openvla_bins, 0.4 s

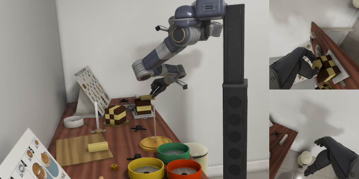R 227 -233 1920, -6 98 19, 7 -19 98, 96, tips 15 -12 123, 21 106 124, 4 106 125, -13 107 122, -28 104 102. L 113 38 1772, -67 74 5, 14 20 -97, 22, tips 15 -27 124, 23 -64 125, 7 -65 125, -10 -42 59, -22 -41 54. Base. Camera 515, -7 -98 -20

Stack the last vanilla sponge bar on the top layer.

128 128 128 128 128 128 255 128 128 128 128 128 128 128 128 128 128 128 128 128 128 128 129 143 131 128 128 128 21 128 128 128 128 128 128 128 128 128 128 128 128 128 128 128 128 128 128
